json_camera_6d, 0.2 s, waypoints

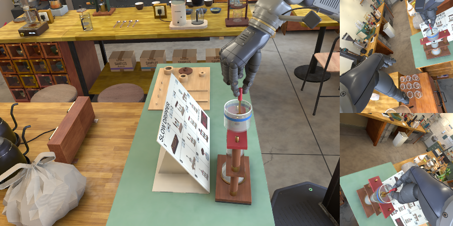R 162 -54 667, 9 80 59, -91 31 -29, 0, tips 17 36 125, 16 56 126, 6 44 66, -10 41 59, -21 40 54. L 403 -49 455, 8 80 60, 97 -21 14, 96, tips 15 12 123, 21 -106 124, 4 -106 125, -13 -107 122, -28 -104 102. Base. Camera 1613, -8 -80 -60
{"right": {"position": [0.162, -0.054, 0.667], "rotation": [0.415, 0.514, -0.750, -0.906, 0.311, -0.288], "gripper": 0.000, "thumb": [0.017, 0.036, 0.125], "index": [0.016, 0.056, 0.126], "middle": [0.006, 0.044, 0.066], "ring": [-0.010, 0.041, 0.059], "little": [-0.021, 0.040, 0.054]}, "left": {"position": [0.403, -0.049, 0.455], "rotation": [-0.236, -0.567, 0.789, 0.968, -0.207, 0.141], "gripper": 0.096, "thumb": [0.015, 0.012, 0.123], "index": [0.021, -0.106, 0.124], "middle": [0.004, -0.106, 0.125], "ring": [-0.013, -0.107, 0.122], "little": [-0.028, -0.104, 0.102]}, "base": [0.000, 0.000, 0.000]}

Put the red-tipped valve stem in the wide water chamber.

{"right": {"position": [0.162, -0.055, 0.669], "rotation": [0.415, 0.515, -0.750, -0.906, 0.311, -0.288], "gripper": 0.000, "thumb": [0.016, 0.043, 0.123], "index": [0.017, 0.048, 0.124], "middle": [0.006, 0.044, 0.066], "ring": [-0.010, 0.041, 0.059], "little": [-0.021, 0.040, 0.054]}, "left": {"position": [0.403, -0.049, 0.455], "rotation": [-0.236, -0.567, 0.789, 0.968, -0.206, 0.142], "gripper": 0.096, "thumb": [0.015, 0.012, 0.123], "index": [0.021, -0.106, 0.124], "middle": [0.004, -0.106, 0.125], "ring": [-0.013, -0.107, 0.122], "little": [-0.028, -0.104, 0.102]}, "base": [0.000, 0.000, 0.000]}
